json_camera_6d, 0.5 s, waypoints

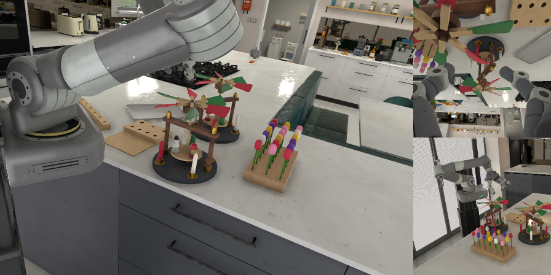R -101 -224 983, 20 62 76, -80 -35 49, 73, tips 0 -57 176, 30 124 157, 0 39 178, -30 125 157. Base. Camera 569, 14 -89 -43
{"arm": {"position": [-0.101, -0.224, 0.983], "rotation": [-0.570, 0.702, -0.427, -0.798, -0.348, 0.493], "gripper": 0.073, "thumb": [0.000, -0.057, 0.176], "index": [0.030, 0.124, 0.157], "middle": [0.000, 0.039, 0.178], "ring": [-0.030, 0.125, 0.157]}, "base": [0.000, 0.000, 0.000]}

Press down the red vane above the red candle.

{"arm": {"position": [-0.146, -0.214, 0.994], "rotation": [-0.737, 0.676, 0.016, -0.392, -0.446, 0.805], "gripper": 0.041, "thumb": [0.000, -0.036, 0.176], "index": [0.030, 0.125, 0.157], "middle": [0.000, 0.027, 0.178], "ring": [-0.030, 0.125, 0.157]}, "base": [0.000, 0.000, 0.000]}
